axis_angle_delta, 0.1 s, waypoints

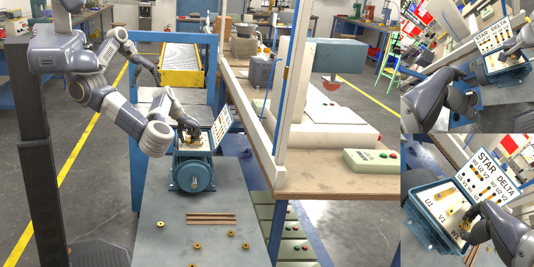R 478 -128 992, -1 0 -100, 100 0 -1, 25, tips 14 26 124, 24 66 125, 6 66 125, -10 42 57, -22 41 52. L 351 88 1182, 0 0 -100, -100 0 0, 96, tips 15 12 123, 21 -106 124, 4 -106 125, -13 -107 122, -28 -104 102. Base. Camera 10 -1350 1631, 36 83 -42, 93 -37 5

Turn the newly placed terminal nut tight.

right position: -0.1 0.0 0.0; rotation: 0.01 0.00 1.00 34.7; gripper: 3.0; thumb: 0.0 -0.2 0.0; index: 0.0 0.2 0.0; middle: 0.0 0.2 0.0; ring: 0.0 0.0 0.0; little: 0.0 0.0 0.0
left position: 0.0 0.0 0.0; rotation: -0.46 -0.88 -0.12 0.1
base: 0.0 0.0 0.0
